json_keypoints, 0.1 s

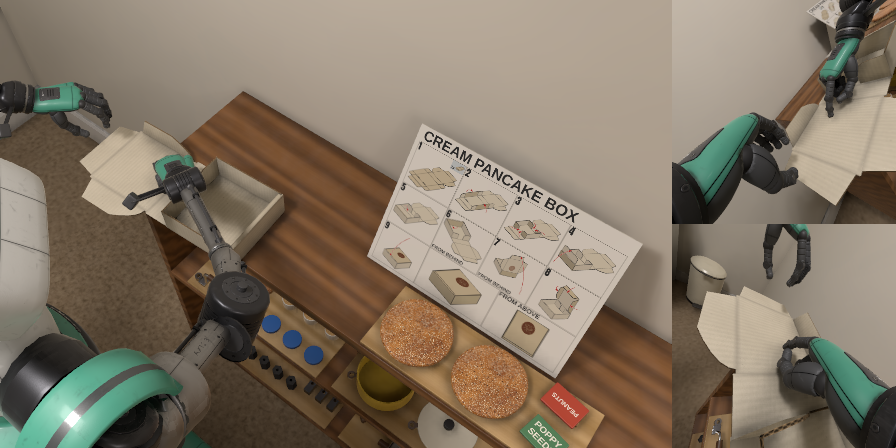R 513 254 759, 7 16 -99, 46 87 17, 0, tips 33 78 95, 29 110 122, 5 40 64, -10 37 58, -22 38 55. L 502 463 831, 32 -23 -92, -73 55 -40, 38, tips 15 -21 124, 21 -73 125, 4 -74 125, -13 -76 122, -28 -78 109. Base. Camera 12 -578 1948, 45 35 -82, 61 -79 0
{"right": {"points": [503.8, 235.0, 877.3, 508.1, 244.9, 757.3, 517.3, 262.4, 760.8], "thumb": [33.1, 77.9, 94.8], "index": [28.6, 109.8, 121.6], "middle": [5.4, 40.4, 64.0], "ring": [-10.2, 37.2, 58.2], "little": [-22.3, 37.5, 54.6]}, "left": {"points": [463.8, 491.4, 941.5, 481.1, 479.3, 819.8, 523.5, 447.4, 842.8], "thumb": [15.1, -20.7, 123.9], "index": [21.0, -73.0, 125.1], "middle": [4.1, -74.1, 125.0], "ring": [-12.6, -75.8, 121.5], "little": [-27.5, -77.5, 109.2]}, "base": [0.0, 0.0, 0.000]}

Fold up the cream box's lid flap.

{"right": {"points": [507.0, 235.1, 868.5, 509.9, 240.6, 748.3, 519.3, 258.0, 751.0], "thumb": [32.9, 78.0, 94.9], "index": [24.9, 99.0, 125.2], "middle": [5.5, 39.6, 64.7], "ring": [-10.3, 37.3, 58.2], "little": [-21.9, 37.7, 55.3]}, "left": {"points": [454.3, 511.3, 895.7, 476.8, 494.0, 775.1, 519.7, 460.5, 803.6], "thumb": [14.7, -18.3, 124.1], "index": [21.0, -74.7, 125.0], "middle": [4.1, -75.0, 124.9], "ring": [-12.6, -76.0, 121.5], "little": [-27.6, -78.2, 109.6]}}
